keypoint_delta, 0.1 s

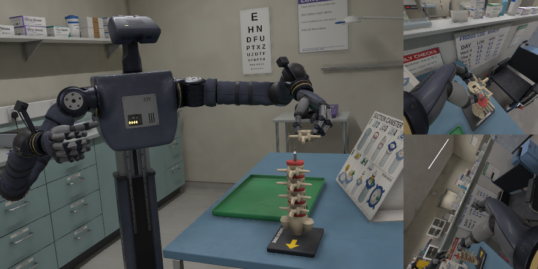R -276 138 959, 98 -17 1, 3 9 -100, 96, tips 15 -12 123, 21 106 124, 4 106 125, -13 107 122, -28 104 102. L 264 199 1076, -40 78 -48, -76 1 65, 32, tips 16 -22 124, 23 -70 125, 6 -69 124, -10 -43 56, -22 -42 51. Camera 492, -1 17 99, 100 7 0

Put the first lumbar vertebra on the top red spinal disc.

R500500500 L474503492510498489487498508t501475493i498513497m499511496r500500500l501501500
